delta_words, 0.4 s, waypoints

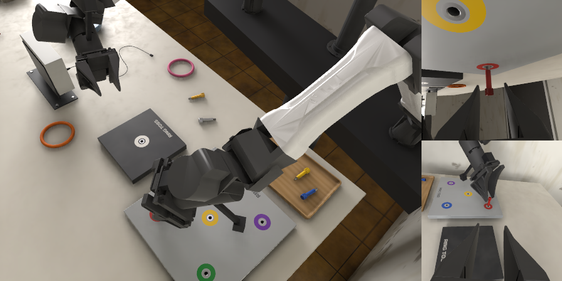R -185 438 441, 42 36 -83, -87 -10 -48, 36. L -73 552 236, -79 60 12, -14 1 -99, 36. Camera 1406, 3 81 59, 100 -4 0

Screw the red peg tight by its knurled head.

R right 0 L up 4 near 4 ccw 26 tipleft 2 close 1
